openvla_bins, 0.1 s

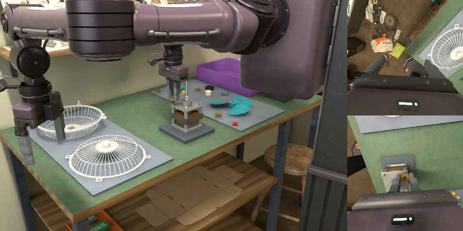R 0 -69 1257, 1 92 40, -64 -30 70, 24. L -298 72 813, 1 91 41, 28 -40 87, 110. Base. Camera 589, -1 -91 -41

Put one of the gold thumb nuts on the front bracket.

128 129 128 128 128 128 1 128 128 128 128 128 128 255 128 128 128
